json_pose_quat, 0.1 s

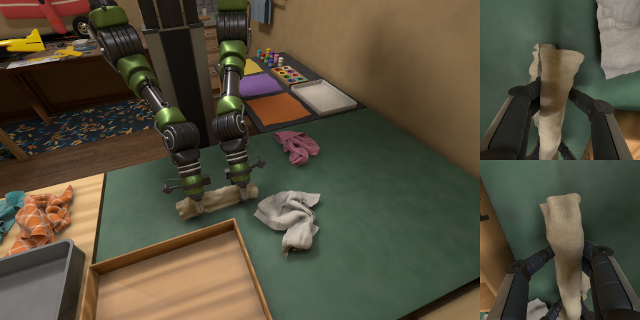R 577 -78 28, 0 0 -100, -100 1 0, 0, tips 0 -9 143, 12 9 145, -12 9 145. L 576 54 24, 0 0 -100, 100 1 0, 0, tips 0 8 144, 12 -7 145, -12 -7 145. Base. Camera 986 -65 600, -68 21 -70, 32 95 -4
{"right": {"position": [0.577, -0.078, 0.028], "rotation": [0.001, 0.704, -0.710, 0.000], "gripper": 0.000, "thumb": [0.000, -0.009, 0.143], "index": [0.012, 0.009, 0.145], "middle": [-0.012, 0.009, 0.145]}, "left": {"position": [0.576, 0.054, 0.024], "rotation": [0.000, 0.703, 0.711, -0.002], "gripper": 0.000, "thumb": [0.000, 0.008, 0.144], "index": [0.012, -0.007, 0.145], "middle": [-0.012, -0.007, 0.145]}, "base": [0.000, 0.000, 0.000]}

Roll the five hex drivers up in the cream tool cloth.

{"right": {"position": [0.576, -0.079, 0.024], "gripper": 0.007, "thumb": [0.000, -0.016, 0.144], "index": [0.012, 0.017, 0.146], "middle": [-0.012, 0.017, 0.146]}, "left": {"position": [0.576, 0.054, 0.023], "gripper": 0.004, "thumb": [0.000, 0.015, 0.145], "index": [0.012, -0.015, 0.146], "middle": [-0.012, -0.015, 0.146]}}
